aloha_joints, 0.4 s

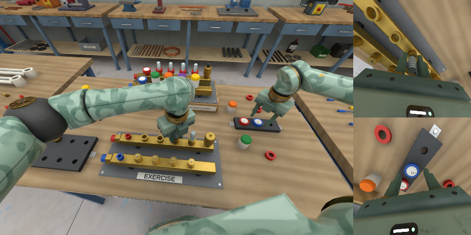R joints 66 80 -71 103 -126 96 59, 408 -458 937, 0 1 -100, -91 -42 -1, 58. L joints 86 -1 -89 92 115 -112 -35, 388 -77 963, 2 1 -100, 29 -96 -1, 26. Torso joints 349. Base. Head -14 50. Camera 137 -18 1382, 62 -15 -77, -24 -97 0
[1.495, -0.011, -1.560, 1.601, 2.005, -1.956, -0.604, 0.23, 1.154, 1.395, -1.242, 1.798, -2.202, 1.676, 1.022, 0.53, 0.349, 0.000, 0.000, 0.000, -0.241, 0.871]

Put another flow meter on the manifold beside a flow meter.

[1.379, -0.026, -1.446, 1.596, 1.988, -2.133, -1.448, 0.15, 1.153, 1.396, -1.242, 1.796, -2.200, 1.675, 1.020, 0.53, 0.349, 0.000, 0.000, 0.000, -0.240, 0.872]
